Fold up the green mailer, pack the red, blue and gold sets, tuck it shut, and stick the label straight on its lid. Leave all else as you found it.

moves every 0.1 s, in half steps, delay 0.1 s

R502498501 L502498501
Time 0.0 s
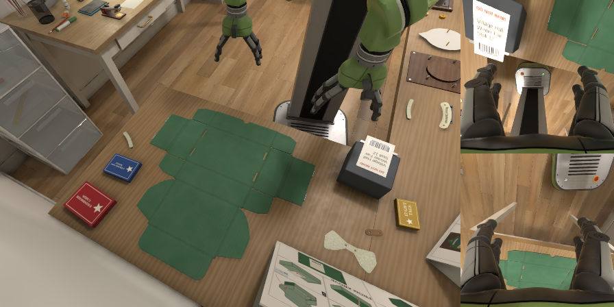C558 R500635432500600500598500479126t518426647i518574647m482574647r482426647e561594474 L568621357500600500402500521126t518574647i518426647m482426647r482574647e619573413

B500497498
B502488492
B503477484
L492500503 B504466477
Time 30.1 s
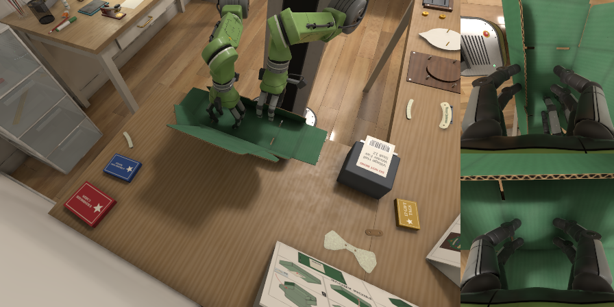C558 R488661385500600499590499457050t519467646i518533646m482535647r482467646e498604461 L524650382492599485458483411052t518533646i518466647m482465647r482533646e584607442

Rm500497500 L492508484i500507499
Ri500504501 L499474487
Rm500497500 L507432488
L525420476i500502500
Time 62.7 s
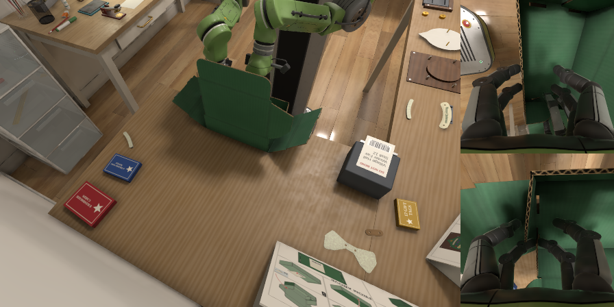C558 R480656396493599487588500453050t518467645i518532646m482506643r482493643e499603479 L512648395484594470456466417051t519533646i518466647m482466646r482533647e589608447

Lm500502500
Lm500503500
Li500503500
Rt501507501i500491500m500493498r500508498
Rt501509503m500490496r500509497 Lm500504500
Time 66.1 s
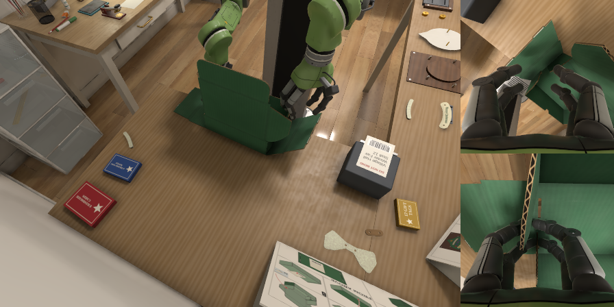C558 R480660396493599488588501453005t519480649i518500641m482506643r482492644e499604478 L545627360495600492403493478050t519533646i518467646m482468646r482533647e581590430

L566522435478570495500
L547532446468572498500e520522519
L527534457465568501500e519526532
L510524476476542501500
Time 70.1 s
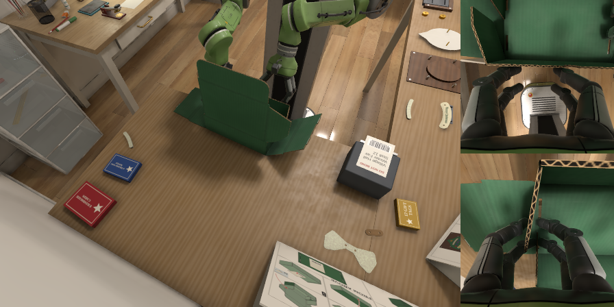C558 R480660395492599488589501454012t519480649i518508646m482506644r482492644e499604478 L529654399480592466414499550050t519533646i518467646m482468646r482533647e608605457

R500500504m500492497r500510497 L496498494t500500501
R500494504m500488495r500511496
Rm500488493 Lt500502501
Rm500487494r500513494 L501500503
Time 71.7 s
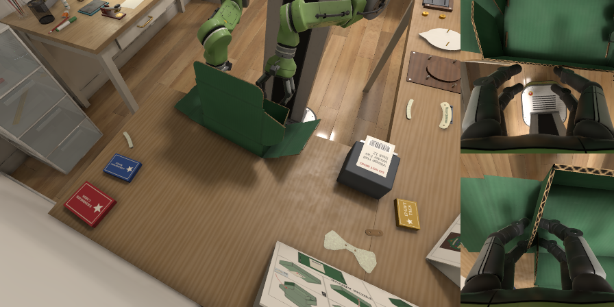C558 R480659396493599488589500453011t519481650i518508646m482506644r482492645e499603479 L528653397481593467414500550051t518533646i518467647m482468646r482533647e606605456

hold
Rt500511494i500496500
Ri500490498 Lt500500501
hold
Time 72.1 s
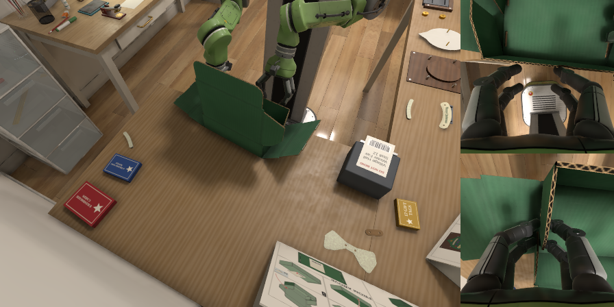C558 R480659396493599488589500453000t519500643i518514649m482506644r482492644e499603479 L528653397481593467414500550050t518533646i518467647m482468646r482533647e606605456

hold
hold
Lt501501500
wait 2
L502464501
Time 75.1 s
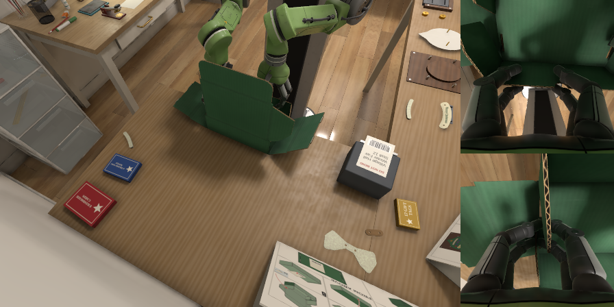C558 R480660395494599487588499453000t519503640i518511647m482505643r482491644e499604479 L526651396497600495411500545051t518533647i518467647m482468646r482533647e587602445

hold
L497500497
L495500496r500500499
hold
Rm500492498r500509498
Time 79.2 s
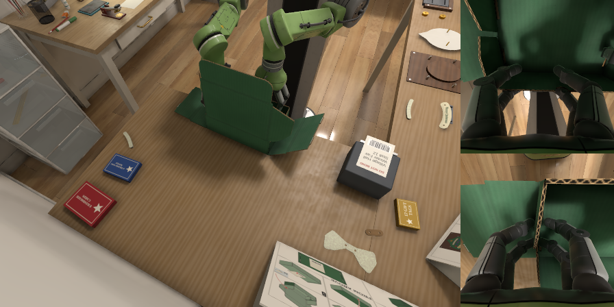C558 R480661395498600495589500454013t518490646i518519647m482507644r482493644e498602474 L523651390497600496413499548051t518533647i518467647m482467646r482533647e583601441

Rt501500500i500509501
Rt502500501
Rt501509497i500495500
Ri500486496
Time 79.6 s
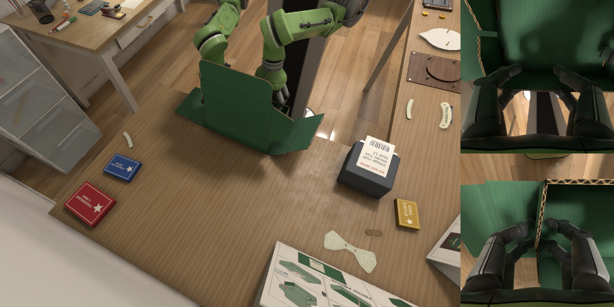C558 R480661396498600495589500454016t518490646i518522647m482507644r482493643e498602474 L523651390497600495412500548051t518533647i518467647m482467646r482533647e583601441

Lr500501500
hold
hold
Rt501504498i500493497
Rt501505498i500492497m500487494
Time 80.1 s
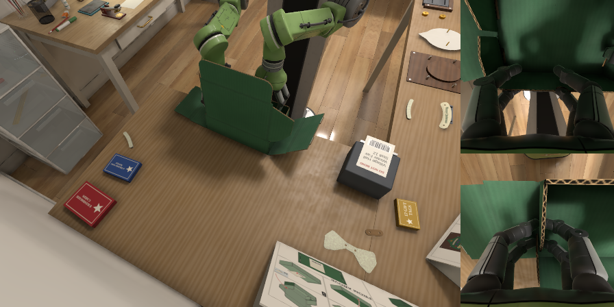C558 R480661395497600495589500454000t519498643i518513645m482506643r482493643e498602474 L523651390497600495413499548051t518533647i518467647m482467646r482533647e583601441

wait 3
R500510504 L500496504
R500512504t499502498m500490496r500509497 L503486508
R500512504t499503498m500489496r500509498 L505460509
L508434501
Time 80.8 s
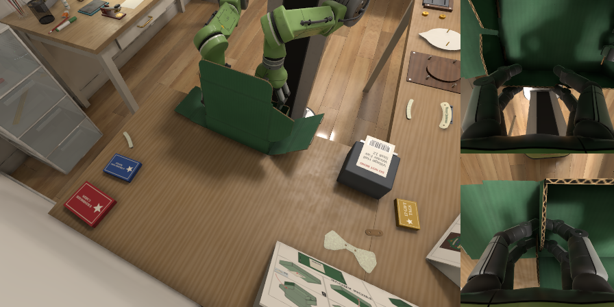C558 R480661395497600495589500454000t518498643i518513645m482506643r482493643e498602474 L523649391497600495412500548051t518533647i518467647m482467646r482533647e583601442

Rt499504498m500489495 L530428476500502500500
Rt500505499r500511496 L554436449498502499500
Rt500506499m500488494r500512494 L569448433498500499500
L575460425498500499500
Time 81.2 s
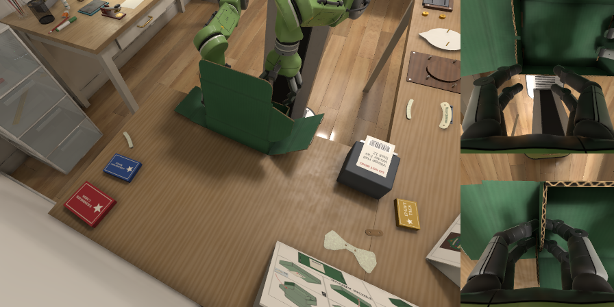C558 R480661395497600495589500454000t518498644i518513645m482506643r482492645e498603474 L531634384496600494413499549051t518533647i518467647m482467646r482533647e584595441

L574472421498500499500
Rt501501498m500492498r500510496 L575482419496500500500
Rt501501497m500490497r500512495 L576488417
Rt501502496r500512494 L574492416496500500500
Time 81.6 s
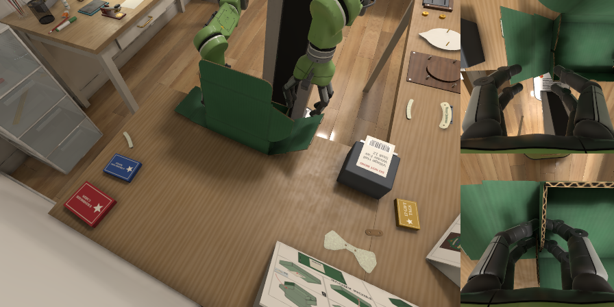C558 R480661395498600495589500454000t518498644i518513645m482507644r482493644e498602474 L548629367495600493413499549051t518533647i518467647m482467646r482533647e584591437

Rt501503496m500489496r500513494 L567502413491500505500
Rt501505497m500488495 L557518409485500509500
Rt500507498m500487494r500513494 L540538410479500513500
L521550418475498518500
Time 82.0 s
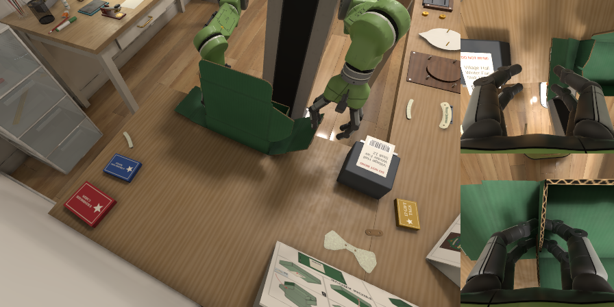C558 R480661395497600495589500453000t519497642i518512644m482507644r482493644e498603474 L561631347490599486413498549051t518533647i518467647m482467646r482533647e585592428

L510536450481498514500
L502512484
Rt499503499m500489495r500511496
Rt499504499m500488494
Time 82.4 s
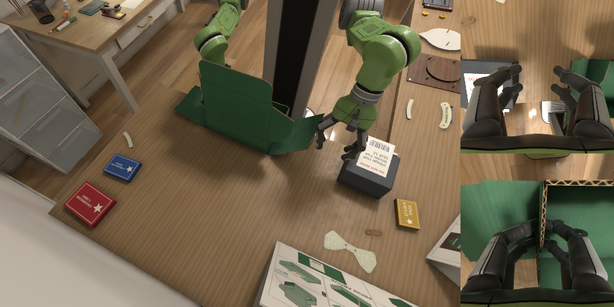C558 R480661395497600495589500453000t519498643i518512645m482507644r482493644e498603474 L562637338482596477413496549051t518533647i518467647m482467646r482533647e587597425

Rt499506499r500512495
Rr500513494
Rt500507498 L501500503
hold
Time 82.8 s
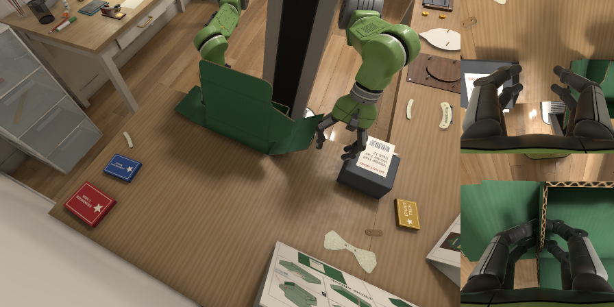C558 R480661395497600495589500454000t518498644i518513645m482507644r482493644e498602474 L562637338482596476413496549051t518533647i518467647m482467646r482533647e587597426

hold
hold
L502518501502500501500
L503536499503500503500
L503544499505500504500
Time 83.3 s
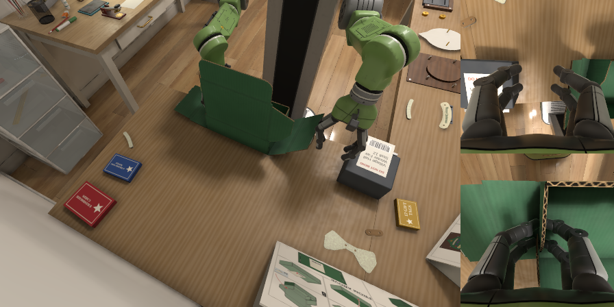C558 R480661396497600495589500454000t518499644i518513645m482507644r482493644e498602474 L563639338482596477413496549051t518533647i518467647m482467646r482533647e587597426

L497534501501500503500
L468490519490500498500
L437444541480500496500
L424434553476500501500
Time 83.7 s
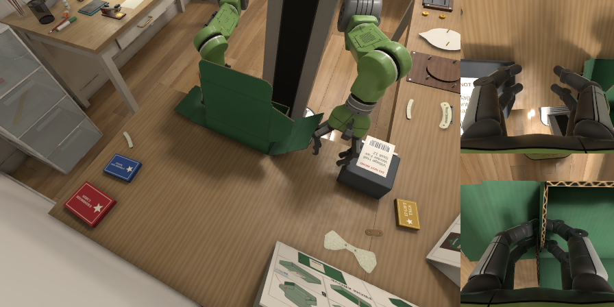C558 R480661395497600495589500454000t518499644i518513645m482507644r482493644e498602474 L560644339481595476413495549051t518533647i518467647m482467646r482533647e587599428

L422446552477500508500
L432472543480500511500r500499500
L446496536482500512500
L461516527487500510500
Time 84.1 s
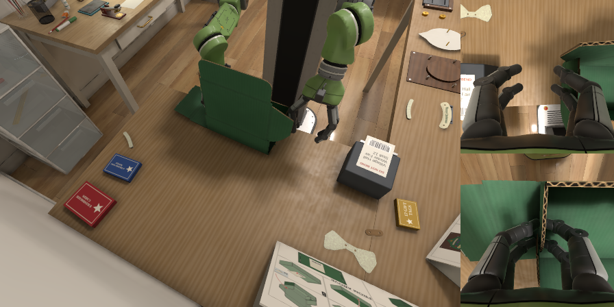C558 R480661396498600495589500454000t518499644i518513645m482507644r482493644e498602474 L544633349478589460413501549051t518533647i518467647m482467646r482533647e587601440

L472528521491502507500
L470532520495502511500r500501500
L466530520498500514500
L468526519496498516500r500503500
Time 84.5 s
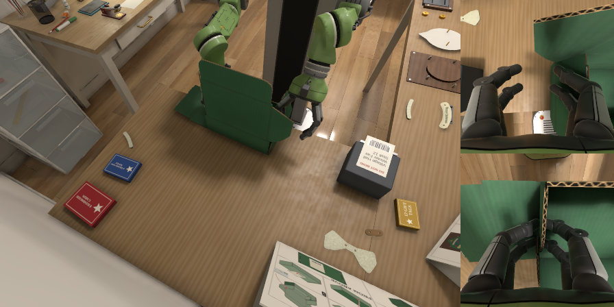C558 R480661396497600495589500454000t518499644i518513645m482507644r482493644e498602474 L536637354472584454413498550051t518533647i518467647m482467646r482530647e590604447

L472522514492500514500r500505500
L474524515492500514500
L474528515491498511500r500513503
L472528514489498506500r500517504
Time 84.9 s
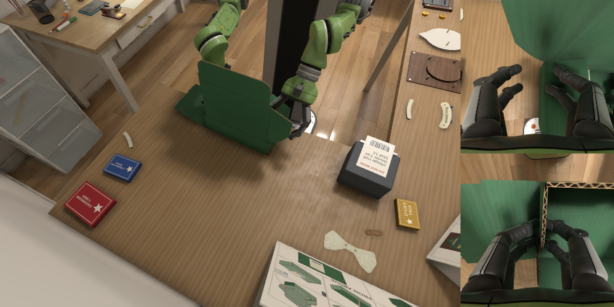C558 R480661396497600495589500454000t518499644i518513645m482507644r482493644e498602474 L530641356463578450414490549051t518533647i518467647m482467646r482522643e593606452

L470532516488500504500r500524506
L474538511487498501500r500527506
L480528502481498499500r500515502
L488524502480500496500r500507501
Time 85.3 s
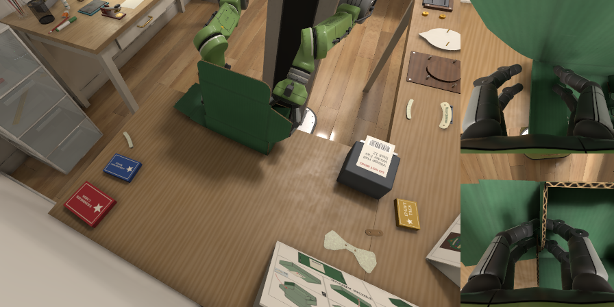C558 R480661396498600495588500453000t518499644i518514645m482507644r482493644e498602474 L524646359461572443413492549051t518534647i518467647m482467646r482539647e596608455

L496522500483500495500r500500501
L498514499488500497500r500495500
Lr500492500
Lr500490499
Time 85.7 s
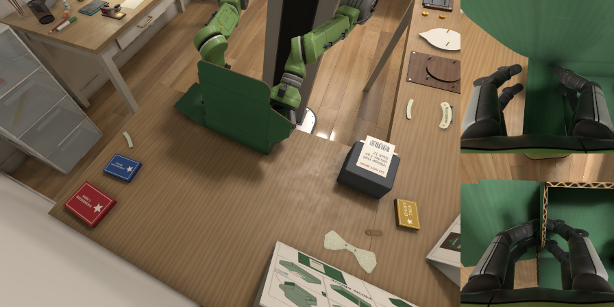C558 R480661396498600495588500453000t518499644i518514645m482507644r482493644e498602474 L522650359462566435413499550051t518534647i518467647m482467646r482546648e598609456

Lr500488499
Lr500486499
Lr500486499
Lr500487498
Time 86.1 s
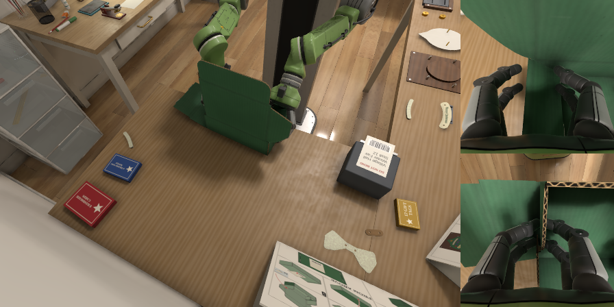C558 R480661396498600495588500453000t518499644i518514645m482507644r482493644e498602474 L522650359462565434413499550051t518533647i518467647m482467646r482540647e599609456

Lr500488498
Lr500490498
hold
hold
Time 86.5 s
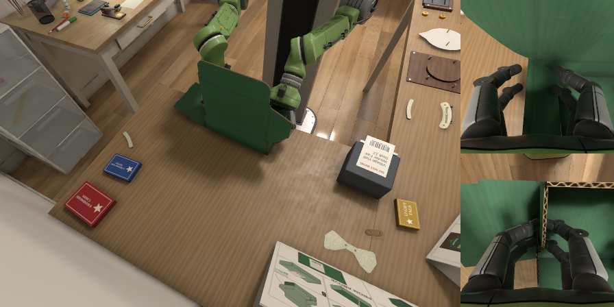C558 R480661396498600495588500453000t518499644i518514645m482507644r482493644e498602474 L522650359462565434413499549051t518533647i518467647m482467646r482533646e599609456

Lr500493499
R501506503 L502502501t500495500i500505500m500504500r500498500
R501500503 L499508502r500500501
R501496503 L497512503t500495500i500505500m500505500r500501500
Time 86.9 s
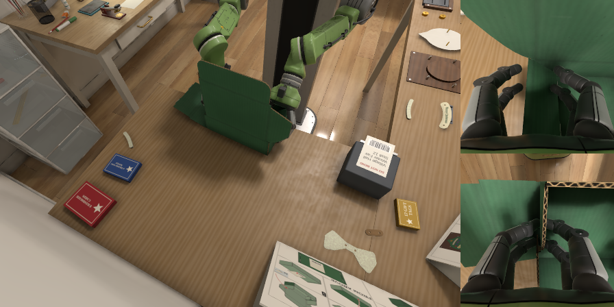C558 R480661396498600495588500453000t518499644i518514645m482507644r482493644e498602474 L522650359462565434413499549049t518533647i518468647m482467646r482532646e599609456

R501492503 L497512503t500494500i500506500m500504500
Rt501500497m500489496r500511496 L501512503498502499500t500494500i500505500m500505500
R499494502t501499496m500489495r500512495 L504512500t500494500i500506500m500504500
Rt501499495m500488494r500513494 L506512500t500494499i500500499m500504500r500500501
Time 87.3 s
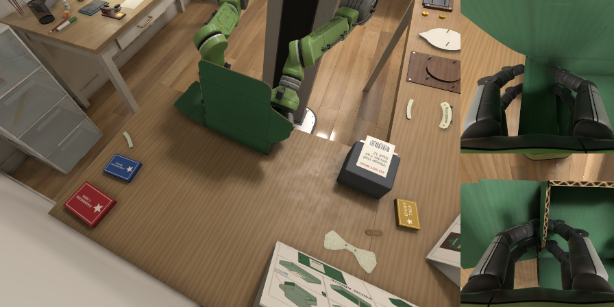C558 R480660396498600496589500454000t518499644i518514645m482507644r482493644e498602474 L522652359462565434413500550036t518525647i518473647m482472646r482534646e599609456

L507510499499500502500t500494499m500504500
Rt500505497i500493498 L507508499t500495500i500498500m500504500
Rt499508498i500493498 L507504499499500502500t500496500i500499500m500504500
L507502499501500503500t500496500m500504500r500499499
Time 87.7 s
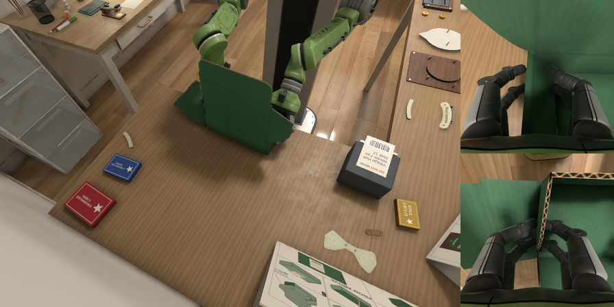C558 R480660396498600496589500454000t519495641i518510644m482507644r482493644e498602474 L523654358461565434413499550029t518518646i518474646m482477646r482536647e599610457

L508500497501500503500t500496500m500504500
Ri500492497m500488494r500511494 L506500496t500501500m500505500
Rr500513494 L507500499499500502500t500493497i500511497m500510497r500487498
R501500503 L505498498t500483492i500524492m500521491r500473493
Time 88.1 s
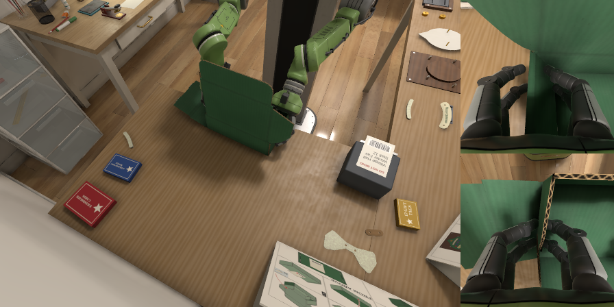C558 R480660396498600496589500454000t519497643i518511645m482508644r482494644e498602474 L524655358460564435414497550028t518517647i518473646m482480647r482536646e599610457

Lt500474487i500535485m500531484r500462487
L502498501i500526488m500530484r500472490
Li500521490r500483495
Li500521490r500484495
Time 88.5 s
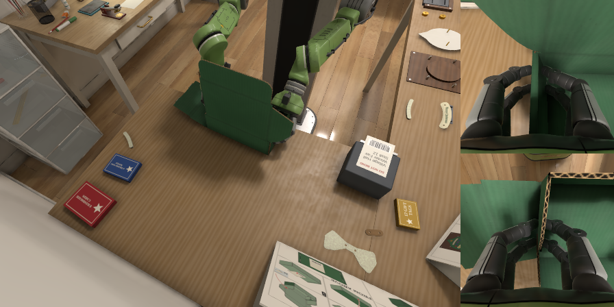C558 R480660396498600496589500454000t518497643i518511645m482508644r482494644e498602474 L525655357460564435414497550010t518512644i518486643m482486644r482520643e599610458

hold
L500498500502500501500m500526486
hold
hold
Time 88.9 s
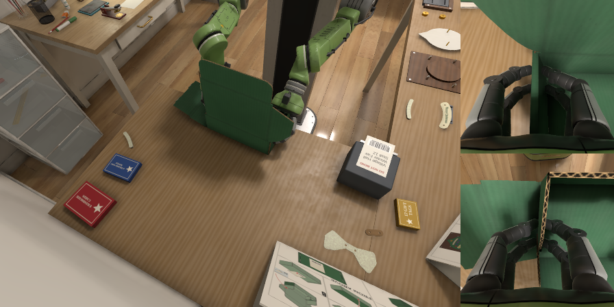C558 R480660396498600496589500454000t518497643i518511645m482508644r482494644e498602474 L525655357459564435414497551010t518512644i518486643m482486644r482521644e599609458

hold
hold
R501498503 L501496503
hold
hold
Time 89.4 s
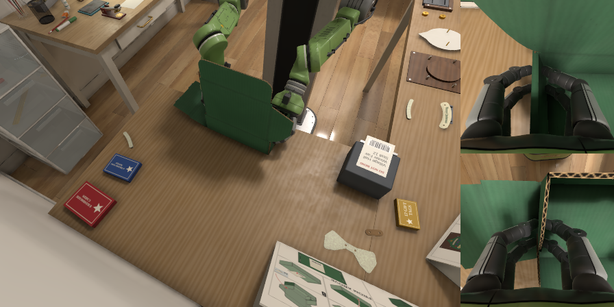C558 R480660396498600496589500453000t518497643i518511645m482508644r482494644e498602474 L525654357459564435414496551009t518512645i518486643m482486644r482520644e599609458

R501500503
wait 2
L502498501501500503500
L502498501503498508500i500522489r500484495
L502502501503498508500
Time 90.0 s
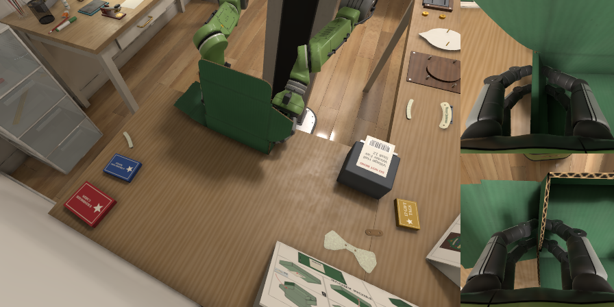C558 R480660396498600496589500454000t518497643i518511645m482508644r482494644e498602474 L525654357459564436414496551009t518512645i518487643m482486644r482520644e599609458

L502502501504498506500
L500494500504498506500
hold
hold
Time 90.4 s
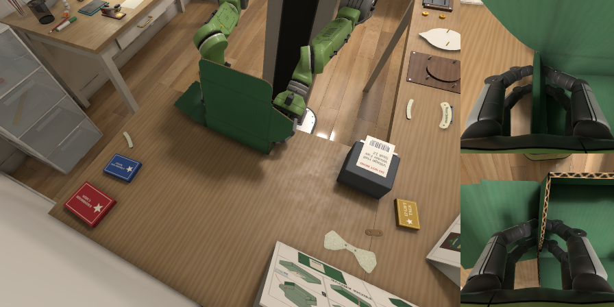C558 R480660396498600496589500454000t518497643i518511645m482508644r482494644e498602474 L525654357456564437414491551009t518513645i518488643m482486644r482520644e599609458

Lt501478488i500520489r500486495
hold
hold
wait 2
L499490502
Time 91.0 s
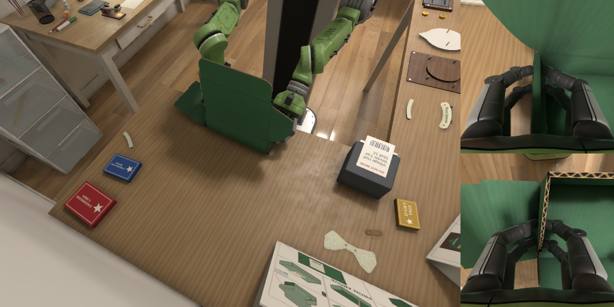C558 R480660396498600496589500453000t518497643i518511645m482508644r482494644e498602474 L525654357456564437414491551009t518513645i518488642m482486644r482520644e599609458

L498482504
L498478504
L497476503
L497474503t500478489i500518491m500528485r500487496
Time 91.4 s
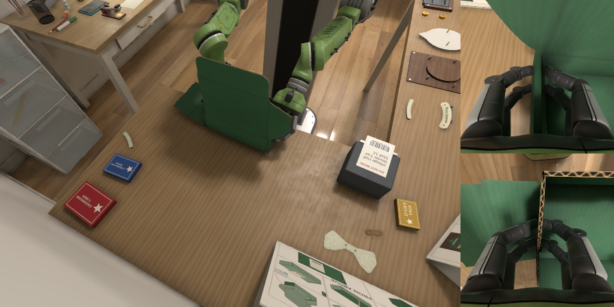C558 R480660396498600495589500453000t518497643i518511645m482508644r482494644e498602474 L525652358456564437414491551009t518513645i518488642m482486644r482519644e599609459

L497474503
L497478503
L497484503t501477488r500489496
L499490502
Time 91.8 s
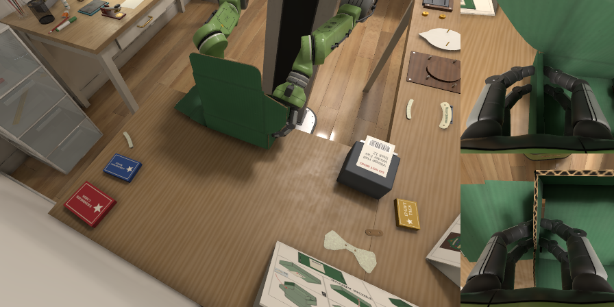C558 R480660396498600495589500453000t518496643i518511645m482507644r482493644e498602474 L524647358456564437414491551009t517515646i518490642m482485644r482518644e599608458

L500494500
Li500515492
hold
R501500503
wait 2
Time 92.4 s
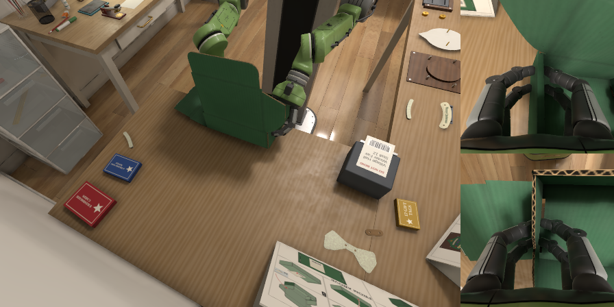C558 R480660396498600495589500453000t518496643i518511645m482507644r482493645e498602474 L524646358456564437414492551009t517515646i518490642m482485644r482518644e599608458

L503510499t501487495i500508497m500515494r500495499
L505522498t500501500i500501500m500501500r500499500
L507528499i500499500m500499500r500501500
L506530500t500502500m500499500r500501500
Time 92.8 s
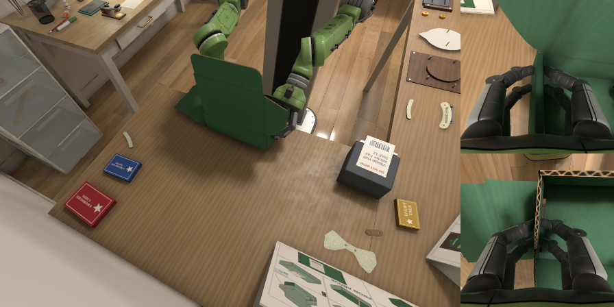C558 R480660396498600496589500453000t518496643i518511645m482507644r482493645e498602474 L524649358456564437414491551011t517516646i518489643m482484645r482519645e599609458

L504528502499500497500t500502500i500499500m500498500r500502500
L498522504496500490500i500499500m500498500
L496516505495500485500i500499499
L495512507494500482500r500499499
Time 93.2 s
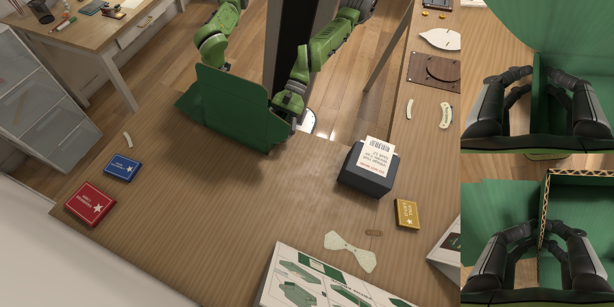C558 R480660396498600496589500453000t519497643i518511645m482507644r482493645e498602474 L524654358459565436414495550017t517518646i518485643m482482645r482523645e599609458

L493510506496500483500i500501498
L493506506497500486500
L497506503498500488500i500504498r500498499
Li500505498
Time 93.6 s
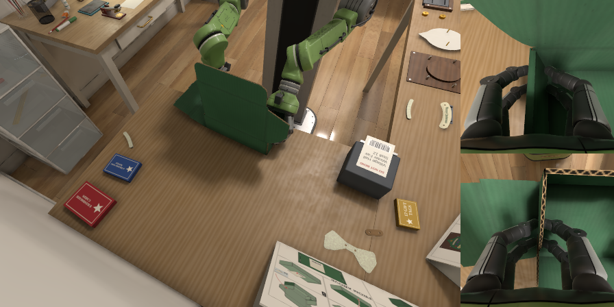C558 R480660396498600496589500454000t519497643i518511645m482507644r482493645e498602474 L523656358466567434414507550021t517519646i518482642m482481645r482524645e598610455

L501504503500500496500i500507498r500497499
hold
Li500508499r500496500
Li500509498r500495499
Lt501498501i500495504m500500502r500502502
L500502504500502500500t501496501i500492504m500502502r500503502
